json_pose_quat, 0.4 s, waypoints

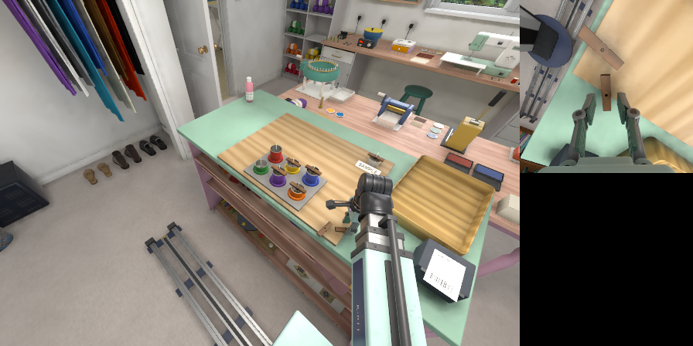R 490 238 53, 0 0 -100, 79 61 0, 36. Base. Camera 13 225 724, 49 47 -74, 69 -73 0
{"arm": {"position": [0.490, 0.238, 0.053], "rotation": [0.002, 0.440, 0.898, -0.001], "gripper": 0.036}, "base": [0.000, 0.000, 0.000]}

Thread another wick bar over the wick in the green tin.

{"arm": {"position": [0.490, 0.238, 0.035]}}
